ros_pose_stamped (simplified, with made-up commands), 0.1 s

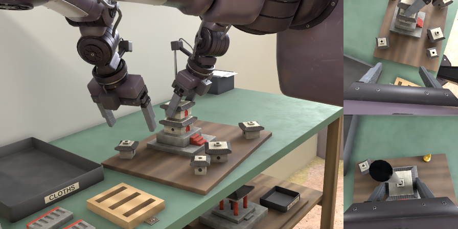R 523 -7 936, 48 13 -86, 27 -96 0, 71. L 448 199 966, 18 -39 -91, -91 -42 0, 94. Base. Camera -252 654 1249, 74 -60 -31, -64 -76 -5
right_pose: {position: {x: 0.5232, y: -0.0065, z: 0.9365}, orientation: {x: -0.957, y: -0.130, z: -0.258, w: 0.034}}
right_gripper: {position: 0.0710}
left_pose: {position: {x: 0.4483, y: 0.1987, z: 0.9663}, orientation: {x: 0.822, y: -0.526, z: 0.183, w: 0.118}}
left_gripper: {position: 0.0945}
base: {forward: 0.0000, left: 0.0000, turn_left: 0.000}

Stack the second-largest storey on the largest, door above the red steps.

right_pose: {position: {x: 0.5228, y: -0.0072, z: 0.9317}, orientation: {x: -0.957, y: -0.131, z: -0.258, w: 0.034}}
right_gripper: {position: 0.0650}
left_pose: {position: {x: 0.4483, y: 0.1985, z: 0.9663}, orientation: {x: 0.822, y: -0.526, z: 0.183, w: 0.118}}
base: {forward: 0.0000, left: 0.0001, turn_left: 0.000}
